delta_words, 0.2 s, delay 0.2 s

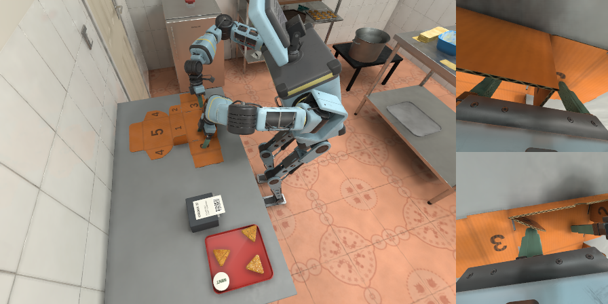R -154 850 952, 11 96 -26, 36 -28 -89, 0. L -140 894 750, -37 92 -11, 28 0 -96, 106. Base. Camera 911, 0 81 59, 100 1 0

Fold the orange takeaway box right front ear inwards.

R right 30 up 5 near 13 cw 5 tipright 4 L left 2 down 10 near 1 tipaway 0 open 1 B500500500
